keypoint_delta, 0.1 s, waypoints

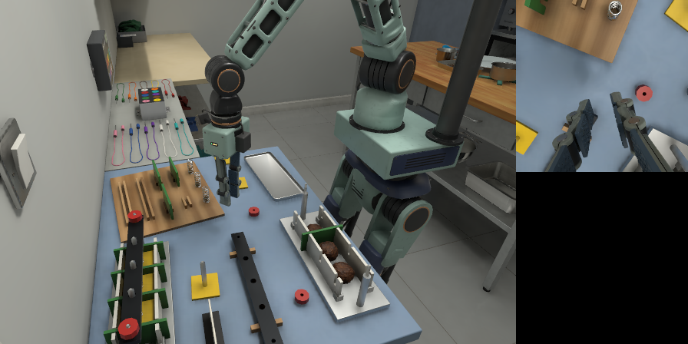R -65 481 674, 0 100 1, 48 0 88, 26. Base. Camera 586, 0 53 85, 100 -1 0

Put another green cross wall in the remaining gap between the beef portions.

R460501515492500504504500496 B500500500
